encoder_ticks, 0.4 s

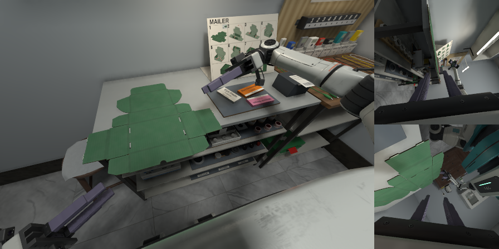R joints 78 56 -79 67 158 -91 130, 483 -210 155, -20 94 -26, -77 2 64, 44. L joints -1 86 -63 122 39 46 -89, 311 170 0, 53 -85 0, 0 1 100, 43. Torso joints 221. Base. Head -18 49. Camera 144 -24 407, 62 -20 -76, -31 -95 0
2940,2687,1151,2811,3848,1009,3531,44,2040,3025,1330,3442,2488,2572,1031,43,221,0,0,2048,1844,2606

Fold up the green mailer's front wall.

2941,2687,1151,2811,3848,1009,3531,44,2098,2895,1369,3458,2495,2398,1032,36,221,0,0,2048,1844,2606
